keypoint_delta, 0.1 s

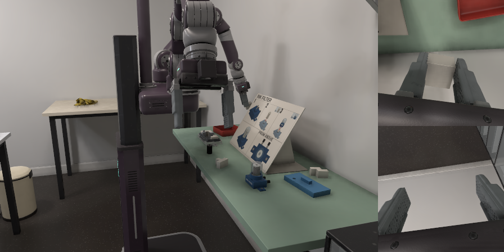R 29 139 566, 3 92 -38, 97 6 24, 94. L 312 288 1601, 28 96 8, -3 -7 100, 38. Base. Camera 1284, 0 25 97, 100 1 0

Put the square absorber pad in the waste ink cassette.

R500500500500500501500499501 L500501501500500496500499505 B500500502
